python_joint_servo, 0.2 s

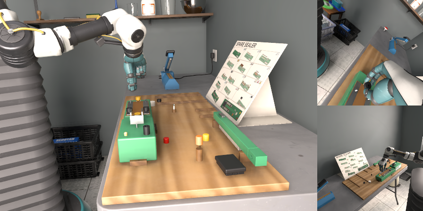R joints 10 40 97 73 -86 -59, 421 -344 133, 1 0 -100, 39 92 1, 12, tips 15 32 124, 24 59 126, 6 59 125, -10 43 56, -22 42 51. Torso joints 397. Base. Camera 87 -1203 315, 44 86 -27, 89 -46 -5
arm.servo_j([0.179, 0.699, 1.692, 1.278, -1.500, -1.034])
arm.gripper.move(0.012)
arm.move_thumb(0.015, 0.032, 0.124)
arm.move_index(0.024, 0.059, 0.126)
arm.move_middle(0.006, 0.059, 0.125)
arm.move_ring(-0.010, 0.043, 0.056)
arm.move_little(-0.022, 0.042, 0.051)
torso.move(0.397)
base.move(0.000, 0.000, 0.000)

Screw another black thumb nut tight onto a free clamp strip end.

arm.servo_j([0.210, 0.671, 1.660, 1.254, -1.523, -1.045])
arm.gripper.move(0.000)
arm.move_thumb(0.016, 0.039, 0.122)
arm.move_index(0.023, 0.055, 0.124)
arm.move_middle(0.006, 0.055, 0.124)
arm.move_little(-0.021, 0.041, 0.051)
base.move(-0.019, -0.001, -0.016)
